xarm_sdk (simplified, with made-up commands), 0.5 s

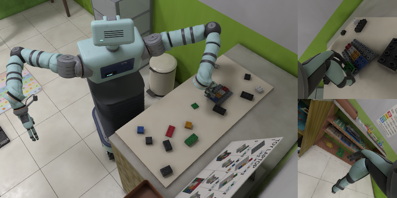R 264 -498 823, 0 0 -100, 100 0 0, 81, tips 13 -10 103, 18 89 104, 3 90 105. L 433 422 851, 0 0 -100, 35 -94 0, 11, tips 14 -24 86, 14 -59 91, 5 -37 56. Base. Camera 1049 -216 1892, -55 24 -80, 41 91 0
right.set_servo_cartesian([263.6, -498.1, 823.2, -179.8, -0.2, 90.0])
right.set_gripper_position(850)
right.move_thumb(12.6, -10.3, 103.3)
right.move_index(17.8, 89.0, 104.3)
right.move_middle(3.4, 89.6, 105.3)
left.set_servo_cartesian([432.7, 421.9, 851.3, 180.0, 0.2, 20.5])
left.set_gripper_position(120)
left.move_thumb(14.0, -24.3, 86.0)
left.move_index(14.1, -59.4, 90.6)
left.move_middle(5.3, -37.1, 56.3)
base.move(0.0, 0.0, 0.0)

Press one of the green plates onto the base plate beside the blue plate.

right.set_servo_cartesian([263.5, -498.2, 823.1, -179.8, -0.3, 90.0])
left.set_servo_cartesian([432.6, 421.7, 848.1, 175.5, 9.3, 14.4])
left.set_gripper_position(85)
left.move_thumb(13.7, -25.4, 85.0)
left.move_index(14.9, -54.9, 88.8)
left.move_middle(5.3, -37.1, 55.6)
base.move(0.1, -0.2, 0.0)
